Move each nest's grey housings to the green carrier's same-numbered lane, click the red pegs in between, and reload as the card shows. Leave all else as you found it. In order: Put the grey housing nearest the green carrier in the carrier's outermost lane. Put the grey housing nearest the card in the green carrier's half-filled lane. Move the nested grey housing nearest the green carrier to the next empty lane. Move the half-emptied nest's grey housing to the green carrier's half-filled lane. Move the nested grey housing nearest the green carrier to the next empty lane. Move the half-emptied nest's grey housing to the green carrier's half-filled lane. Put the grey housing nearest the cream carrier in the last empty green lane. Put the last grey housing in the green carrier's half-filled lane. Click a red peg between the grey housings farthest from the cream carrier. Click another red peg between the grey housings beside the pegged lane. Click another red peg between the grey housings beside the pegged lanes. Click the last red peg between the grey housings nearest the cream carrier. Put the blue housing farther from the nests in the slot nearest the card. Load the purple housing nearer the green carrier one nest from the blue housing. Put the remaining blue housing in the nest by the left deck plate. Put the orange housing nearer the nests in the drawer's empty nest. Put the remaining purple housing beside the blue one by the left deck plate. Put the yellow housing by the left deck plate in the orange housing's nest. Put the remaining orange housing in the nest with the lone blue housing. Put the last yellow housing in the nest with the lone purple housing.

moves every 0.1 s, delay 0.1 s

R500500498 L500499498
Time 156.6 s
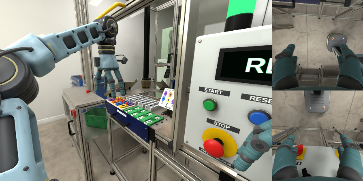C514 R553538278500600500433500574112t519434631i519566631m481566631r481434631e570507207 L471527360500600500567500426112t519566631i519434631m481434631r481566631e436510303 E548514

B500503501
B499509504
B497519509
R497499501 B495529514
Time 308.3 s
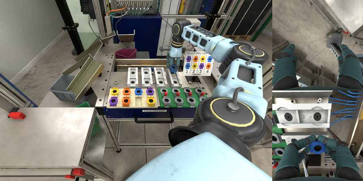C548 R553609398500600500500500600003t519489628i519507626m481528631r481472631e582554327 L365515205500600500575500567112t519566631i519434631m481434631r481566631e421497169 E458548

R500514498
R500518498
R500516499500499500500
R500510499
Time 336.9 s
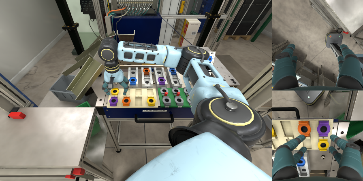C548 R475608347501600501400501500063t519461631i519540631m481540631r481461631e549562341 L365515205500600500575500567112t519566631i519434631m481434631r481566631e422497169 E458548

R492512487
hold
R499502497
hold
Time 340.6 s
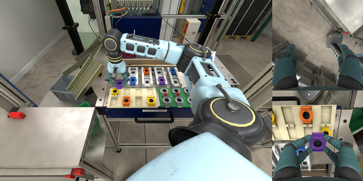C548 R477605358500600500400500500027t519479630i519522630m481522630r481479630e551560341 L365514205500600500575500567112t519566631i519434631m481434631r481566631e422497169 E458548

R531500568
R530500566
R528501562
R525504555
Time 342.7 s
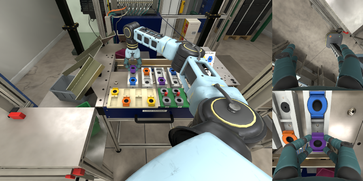C548 R494611398500600500400500500027t519479630i519522630m481522630r481479630e546560342 L366515205500600500575500567112t519566631i519434631m481434631r481566631e422497169 E458548

R501508498
hold
hold
hold
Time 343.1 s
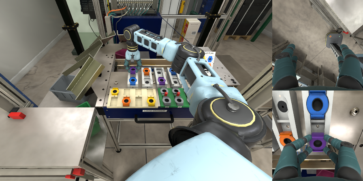C548 R494614398500600500400500499027t519479630i519522630m481522630r481479630e546561341 L366515205500600500575500567112t519566631i519434631m481434631r481566631e422497169 E458548

hold
Rt500504499i500494499m500494499r500506499
Rt500499500i500501500m500499500r500499500
Rt500498500i500502500m500502500r500498500
Rt500496500i500504500m500504500r500496500
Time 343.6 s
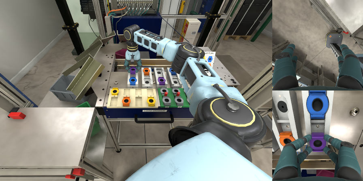C548 R494614398500600500400500500030t519478630i519524631m481523631r481477631e546561341 L365515205500600500575500567112t519566631i519434631m481434631r481566631e422497169 E458548

Rt500496500i500504500m500504500r500496500
Ri500503500
Rt500497500i500502500m500503500r500497500
hold
Ri500501500
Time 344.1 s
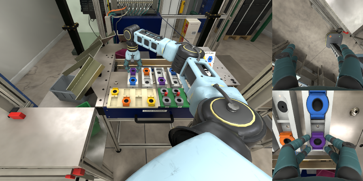C548 R494614398500600500400500500039t519473630i519528631m481527631r481473631e546561341 L365515205500600500575500567112t519566631i519434631m481434631r481566631e422497169 E458548

hold
Rt499499500i500501500r500499500
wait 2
R501492499t500489500i500512500m500512500r500488500
R501484499
R501479499
R500479499t500496500i500504500r500496500
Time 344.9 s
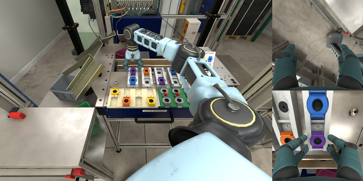C548 R494612398500600500400500499056t518463631i519536631m481536631r481464631e546560341 L365515205500600500575500567112t519566631i519434631m481434631r481566631e422497169 E458548

R498484495
R494490489
R489496480
R484499471
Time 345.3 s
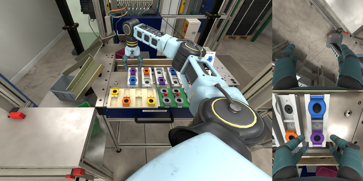C548 R493607397500600500400500500064t518460631i519540631m481540631r481460631e546559342 L365515205500600500575500567112t519566631i519434631m481434631r481566631e422497169 E458548

R478499460
R472499451
R468499444e501500500
R466500441499501500500e497502500
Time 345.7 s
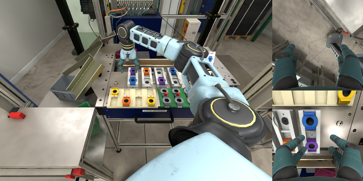C548 R487607387500600501400500500064t518460631i519540631m481540631r481460631e548560341 L365515205500600500575500567112t519566631i519434631m481434631r481566631e422497169 E458548

R466500441e492500501
R468502443e489503501
R472511450e489508500
R476521457e488510500
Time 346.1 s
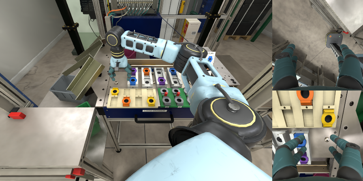C548 R478607372501600501400501500064t518460631i519540631m481540631r481460631e547560341 L365515205500600500575500567112t519566631i519434631m481434631r481566631e422497169 E458548

R482524468e492511499
R488520477499500501500
R493512487
hold
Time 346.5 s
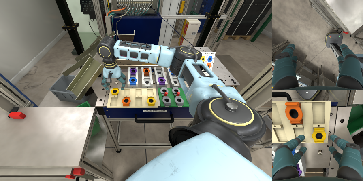C548 R470613358501600500400501501064t518460631i519540631m481540631r481460631e544563341 L365515205500600500575500567112t519566631i519434631m481434631r481566631e422497169 E458548

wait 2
R501500499
hold
R501501499t500506500i500494500m500494500r500506500
R501510499t500513500i500488500m500488500r500512500
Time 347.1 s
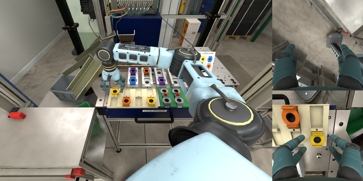C548 R469615357500600500400500501064t518460631i519540631m481540631r481460631e544564341 L365515205500600500575500567112t519566631i519434631m481434631r481566631e422497169 E458548

R501518499500501500500i500488500m500488500r500512500
R502518499t500512500i500488500m500488500r500512500
Rt500511500i500488500m500488500r500512500
Rt500501500i500497500m500498500r500502500
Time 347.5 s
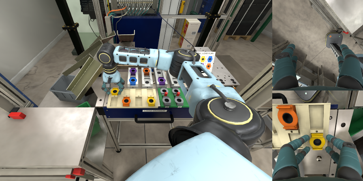C548 R469618357500600500400500501042t518471631i519529631m481530631r481471631e544565341 L365515205500600500575500567112t519566631i519434631m481434631r481566631e422497169 E458548

Rt500504499i500492498m500493498r500507498
Rt500507497i500488496m500488496r500512496
Rt500508498
Rt500505499i500492498m500492498r500509498
hold
